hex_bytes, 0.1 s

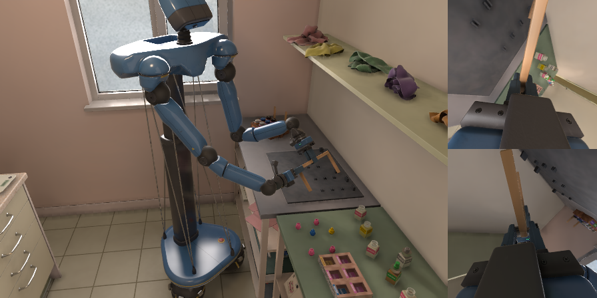R 357 908 1356, 76 0 65, -46 71 54, 29. L 449 910 1437, 46 70 -54, 46 -71 -53, 13. Base. Camera 1947, -1 50 87, 100 2 0

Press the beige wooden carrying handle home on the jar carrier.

800800800800800800AD5800800800800800800FFE800800800
